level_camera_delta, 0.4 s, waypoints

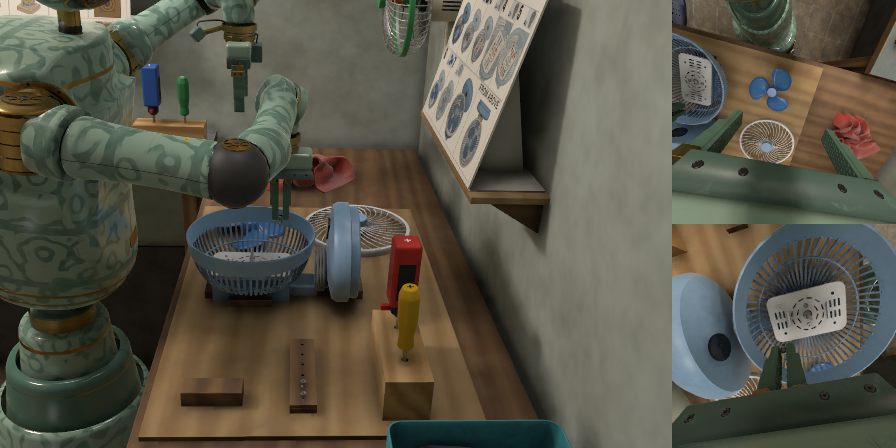R -82 535 1172, 0 100 -1, -100 0 -3, 8. L -183 391 1421, 0 100 0, -6 0 100, 110. Base. Camera 700, 2 43 90, 100 -4 0

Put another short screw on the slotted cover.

R498563510501500500499 L501500499500500500500 B500500500
